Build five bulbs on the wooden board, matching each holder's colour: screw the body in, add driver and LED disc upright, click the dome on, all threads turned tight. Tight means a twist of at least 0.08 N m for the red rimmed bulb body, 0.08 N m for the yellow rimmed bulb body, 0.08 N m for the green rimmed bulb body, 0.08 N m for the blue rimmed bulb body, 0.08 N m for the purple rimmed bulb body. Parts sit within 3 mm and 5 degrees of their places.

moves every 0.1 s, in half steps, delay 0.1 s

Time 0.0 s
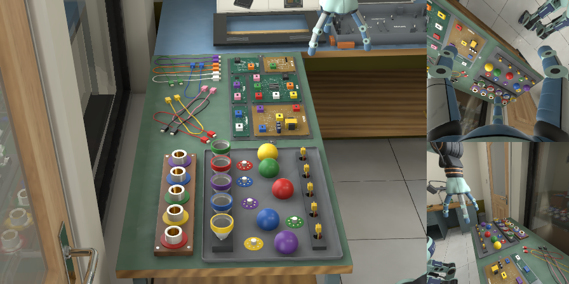C534 R576683632500600499512499401142t500418647i571541647m429541647e638602574

hold
B504498498
B515492492
B529485484
B541479479
B547475476
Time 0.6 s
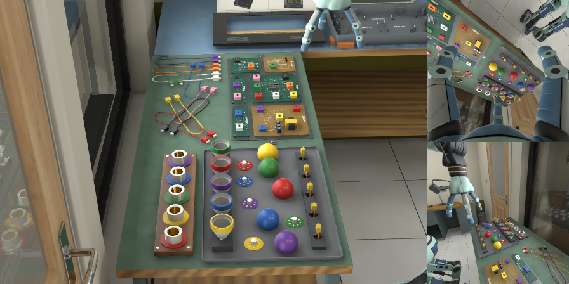C534 R570683638500600500508500400142t500418647i571541647m429541647e632602577

B547475475
B541478477
B531484483
B518491490
hold
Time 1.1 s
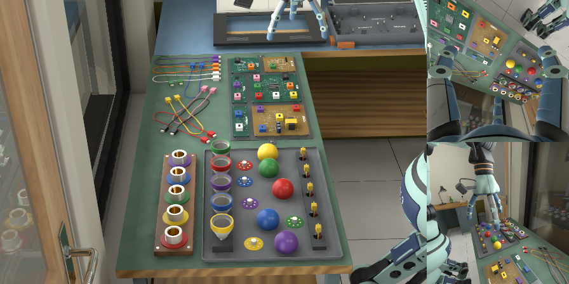C534 R552684656500600499500499400142t500418647i571541647m429541647e609602590

hold
hold
hold
hold
hold
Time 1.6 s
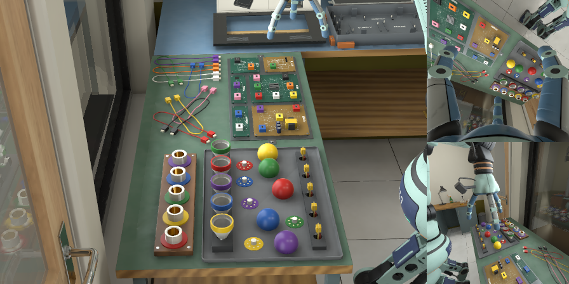C534 R553683656500600499500499400142t500418647i571541647m429541647e608602591

hold
R489512481500496500500t500504500i496498500m504498500
R474524462500494500500t500512500i490494500m510494500
R461536441502490499500i490494500m510494500
R454544429500488500500t500510499i491495499m509495499
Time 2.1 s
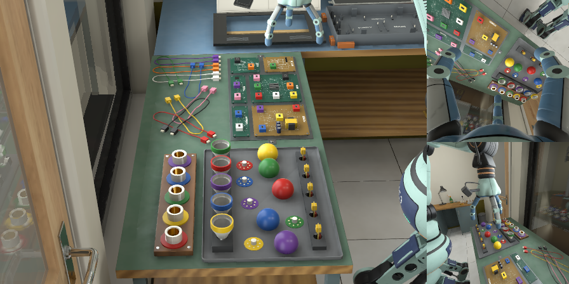C534 R548688648500600500505500400127t500428647i562536647m438536647e607602588

R451548424500488500500t500506500i491495500m509495500
R451548424501488502500t500505500i490495500m510495500
R451548424499486503500t500505500i490494500m510494500
R450548425498486501500t500507500i490494500m510494500
R451546427498488501500t500508500i490494500m510494500
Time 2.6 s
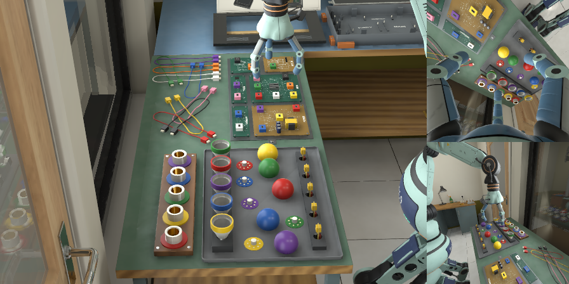C534 R536700629500600500516500401102t500437647i549529647m451529647e604603585

R451546427498488501500t500508500i490494500m510494500
R451546424498486501500t500508500i496498500m504498500
R451548424498486501500t500509500i496498500m504498500
R451548424500488500500t500509500i497498500m503498500
R450548425500488500500t500499500
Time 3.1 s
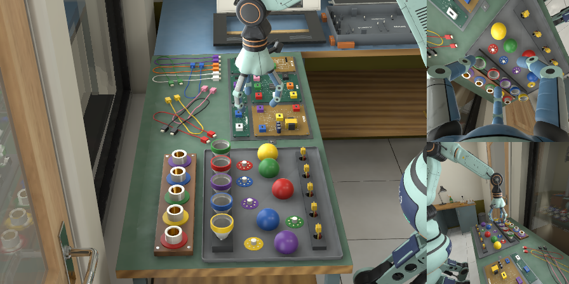C534 R521715606501600500529500404076t500452647i539523647m461522647e592608582

R450550425499486503500t500508499i485491497m515491497
R452550426499486503500t500505500i499500500m501500500
R452550426498488501500t500513498i489494497m511494497
R451552427498488501500t500501500i507504501m493504501
R453556430498488501500i506503501m494503501
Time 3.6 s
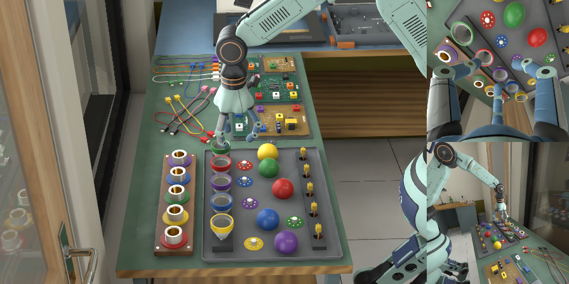C534 R507729585501600500541500409056t500461646i530517645m470517645e579617577

R457558434498486501500
R471552454499488503500
R484542477499492503500
R495524491
R499508498500500500500
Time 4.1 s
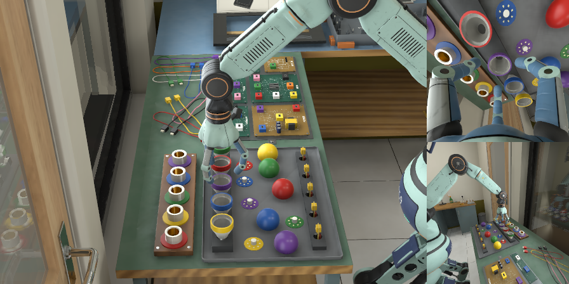C534 R500741575500600500549500413069t500458646i537521647m463521647e570624574

hold
hold
R504518500t500505500i495497500m505497500
R506534499
R503530498
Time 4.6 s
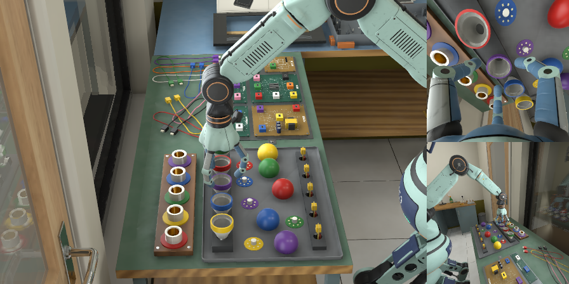C534 R501745574500600500549500413062t500461646i534520647m466520647e568626574

R502518499t500505500i495497500m505497500
R503510501i495497500m505497500
Rt500504500i495497500m505497500
R500500500t500504500i495497500m505497500
Rt500500501i499499499m501499499
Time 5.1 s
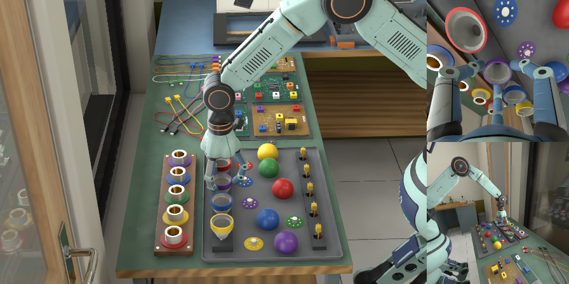C534 R501747574500600500549500413051t500466646i529516647m471516647e567627574

Rt500503499i495497498m505497498
Rt500507498i491495497m510495497
R500496500t500510497i488494496m512494496
R500472500t500509497
R498446504500498500500m511493496
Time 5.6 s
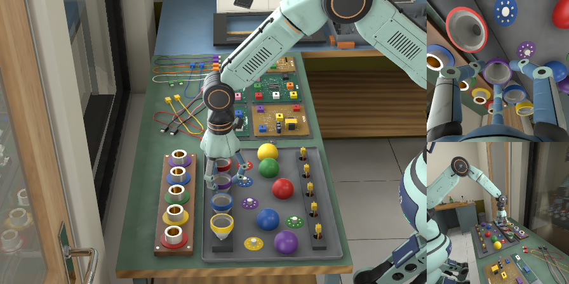C534 R501745574500600500548500413048t500467646i528515646m473516646e569626573

R487434521500488500500
R471432542500480500500
R456444560500476500500
R449460571500474500500
R446474575500474500500
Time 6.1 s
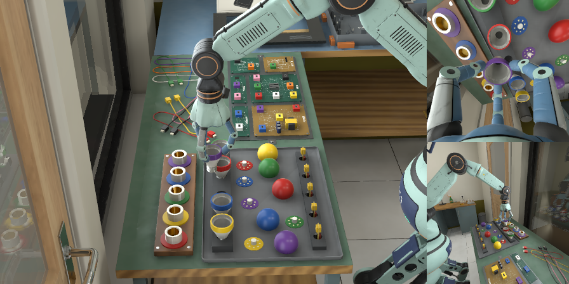C534 R494730585500600500561500421048t500468646i528516646m473516646e571624577

R445478576500474500500
R444484579500474500500
R446492578500474500500
R445510576503474501500
R451526567503476501500
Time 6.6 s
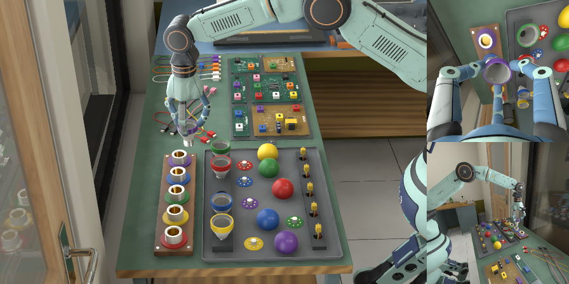C534 R477727608501600500581499441048t500468646i528516646m473516646e559641589

R470538540501480502500
R488540516501486502500
R497526502500492500500
hold
R500500500501500502500
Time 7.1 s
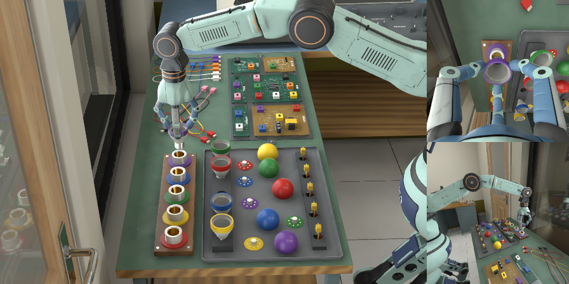C534 R473734614501600500587499451048t500468646i528516646m473516646e555650592

hold
hold
hold
hold
R497514499
R496528498
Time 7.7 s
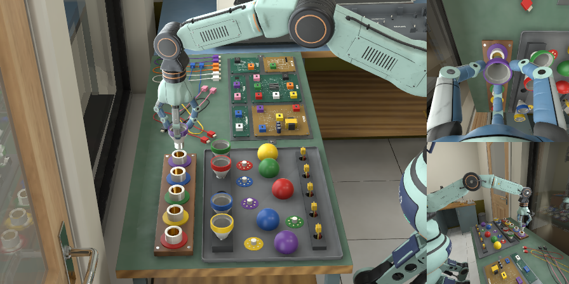C534 R473734614500600500587500451048t500468646i528516646m473516646e555649592

R496530498
R499526498
R502518499
R500512500500506500500m510492496
R500506500498528501500
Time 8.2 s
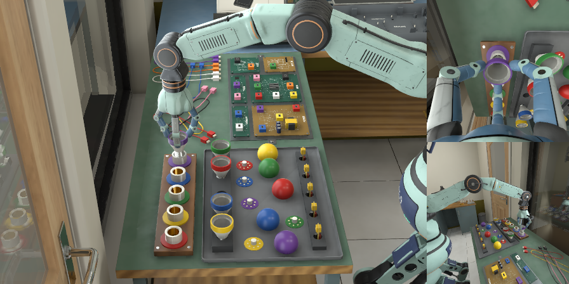C534 R473741613500600500587500450048t500468646i528516646m473516646e553653592

R500502500498556501500
R500500500500582500500
R500500500500600500500
R500500500500608500500
R500500500500608500500
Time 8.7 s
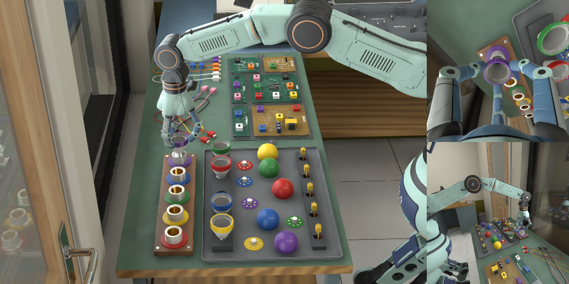C534 R473742613500600500544500410048t500468646i528516646m473516646e554652592

R499500498498610501500
R499500498498610501500
R500500500500610500500
R499500498500610500500
R499500498498610501500
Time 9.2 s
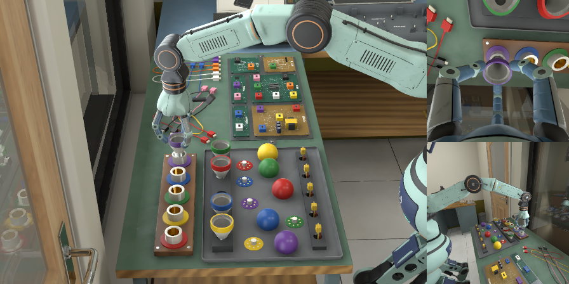C534 R473742613500600500437500423048t500467646i527515646m472515646e553653592

R499500498498610501500
R500500500498610501500
R499500498500610500500
R499500498500610500500
R499500498501608502500
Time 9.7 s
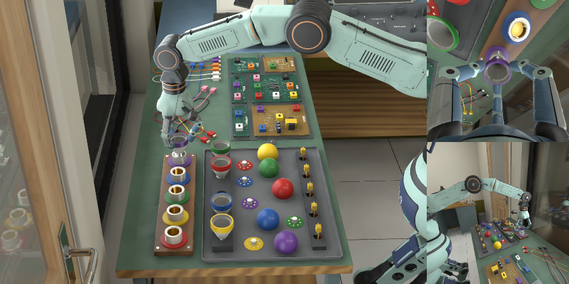C534 R473742613500600500400500506048t500467646i527516646m472515646e553653592

R500500500499610503500i491495497m512494496
R500500500498608501500
R500500500500610500500
R497500499500610500500
R499500498501610502500
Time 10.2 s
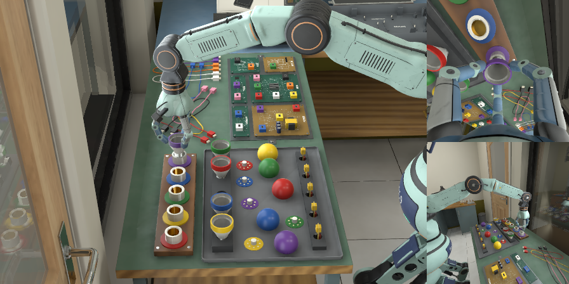C534 R473742613501600500464500593048t500468646i527516646m472516646e553654592

R500500500501612502500
R500500500498610501500
R498500501498610501500t500507498i490493496m512493496
R500500500500610500500
R500500500500608500500
